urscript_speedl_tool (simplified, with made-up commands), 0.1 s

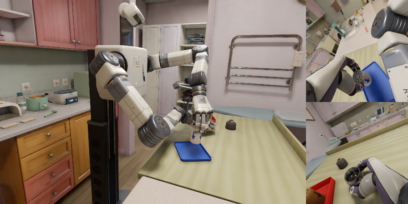R 335 367 981, 56 50 66, 76 0 -65, 48, tips 16 15 124, 24 78 125, 7 78 125, -10 42 56, -22 42 51. L 198 280 714, 0 100 0, -4 0 100, 38, tips 15 -19 124, 24 -71 126, 6 -72 126, -10 -40 60, -21 -40 54. Base. Camera 1281, 1 23 97, 100 -3 0

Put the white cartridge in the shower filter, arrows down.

right: speedl(in_tool([0.000, 0.000, 0.000, 0.00, 0.00, 0.00]), a=5)
right: rq_move(166)
right: set_thumb([0.000, 0.000, 0.000])
right: set_index([0.000, 0.000, 0.000])
right: set_middle([0.000, 0.000, 0.000])
right: set_ring([0.000, 0.000, 0.000])
right: set_little([0.000, 0.000, 0.000])
left: speedl(in_tool([-0.014, 0.015, -0.172, -0.01, -0.01, -0.44]), a=5)
left: rq_move(193)
left: set_thumb([0.005, -0.026, -0.015])
left: set_index([-0.004, 0.015, -0.005])
left: set_middle([-0.001, 0.015, -0.010])
left: set_ring([0.000, 0.000, 0.000])
left: set_little([0.000, 0.000, 0.000])
set_base([0.000, 0.000, 0.00])
